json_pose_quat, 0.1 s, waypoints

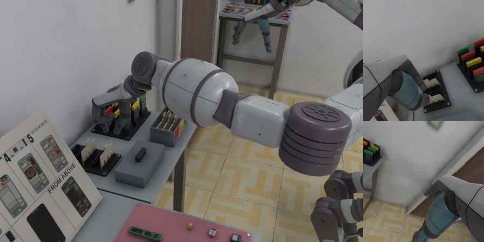R 601 -5 240, 0 0 -100, 100 0 0, 119, tips 21 -14 152, 30 130 154, 6 130 155. L 746 656 133, 7 3 -100, -90 -43 -7, 3, tips 21 -41 153, 24 -75 155, 9 -54 93. Base. Camera 84 1313 738, 45 -72 -53, -83 -55 4
{"right": {"position": [0.601, -0.005, 0.240], "rotation": [0.000, -0.707, -0.707, 0.000], "gripper": 0.119, "thumb": [0.021, -0.014, 0.152], "index": [0.030, 0.130, 0.154], "middle": [0.006, 0.130, 0.155]}, "left": {"position": [0.746, 0.656, 0.133], "rotation": [0.029, -0.844, 0.535, -0.021], "gripper": 0.003, "thumb": [0.021, -0.041, 0.153], "index": [0.024, -0.075, 0.155], "middle": [0.009, -0.054, 0.093]}, "base": [0.000, 0.000, 0.000]}

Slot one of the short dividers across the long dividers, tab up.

{"right": {"rotation": [0.000, -0.708, -0.707, 0.000]}, "left": {"position": [0.751, 0.674, 0.122], "rotation": [0.038, -0.861, 0.507, -0.024], "index": [0.024, -0.076, 0.155], "middle": [0.009, -0.054, 0.092]}, "base": [0.001, 0.001, 0.000]}
